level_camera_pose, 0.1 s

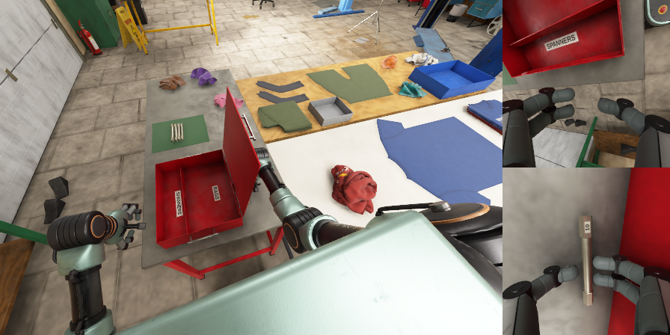R -28 775 419, -22 97 -8, -91 -23 -35, 17, tips 0 -18 130, 12 16 131, -12 16 130. L -384 605 200, -13 93 35, -2 35 -94, 27, tips 0 23 130, 12 -22 131, -12 -22 131. Base. Head -20 54. Camera 1648, 0 81 58, 100 0 0
R493694355478597492409477465017t500500500i500500500m500500500 L404651300487593535498535406027t500500500i500500500m500500500 B500500500 E500500

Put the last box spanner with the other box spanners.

R493695355479597492409478465018m500502500 L404651300487593535498535406028
